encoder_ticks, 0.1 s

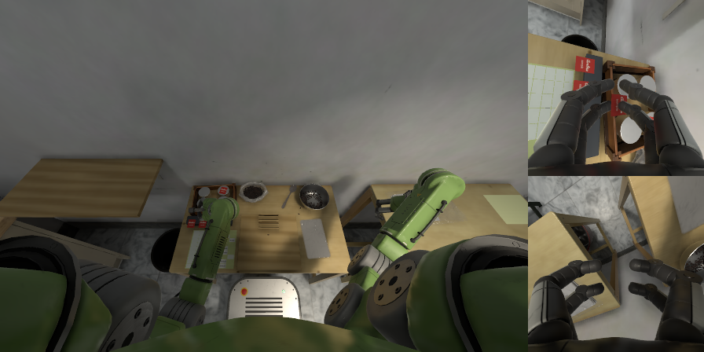R joints 46 -9 54 70 117 152 6, 366 -494 189, 0 0 -100, 43 90 1, 34, tips 18 -25 131, 18 25 131, -18 25 130, -18 -25 130. L joints -14 -30 37 90 109 101 -10, 439 273 116, 35 57 -74, 91 -1 42, 6, tips 18 12 146, 18 -10 146, -18 -11 146, -18 11 146. Torso joints 772. Base. Head 0 55. Camera 102 -2 858, 57 0 -82, 0 -100 0
2572,1948,2658,2839,3380,3774,2120,34,18,-25,131,18,25,131,-18,25,130,-18,-25,130,1891,1705,2472,3073,3289,3196,1931,6,18,12,146,18,-10,146,-18,-11,146,-18,11,146,772,0,0,2048,2046,2673

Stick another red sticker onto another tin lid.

2572,1947,2658,2839,3379,3775,2120,34,18,-25,131,18,25,131,-18,25,130,-18,-26,131,1960,1875,2499,2887,3278,3293,1746,9,18,13,146,18,-13,147,-18,-15,147,-18,13,147,772,0,0,2048,2046,2673
